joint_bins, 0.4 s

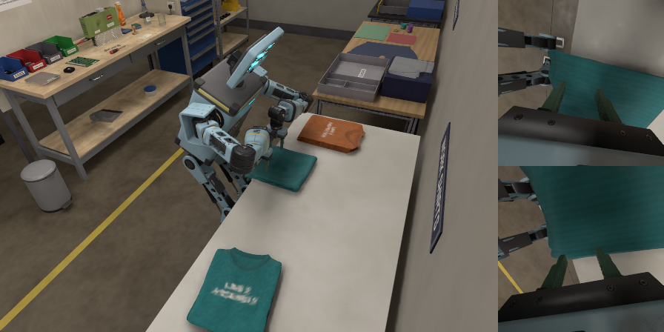R joints 122 34 -109 141 -100 77 18, 295 -121 872, 1 0 -100, 100 -1 1, 54. L joints 89 27 -78 137 71 -107 15, 295 81 871, 1 -1 -100, 100 1 1, 55. Torso joints 407. Base. Camera 883 -1352 2013, -36 68 -64, 89 45 -3

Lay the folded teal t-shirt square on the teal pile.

149 165 137 136 156 134 95 162 174 150 119 135 167 150 126 161 129 128 128 128
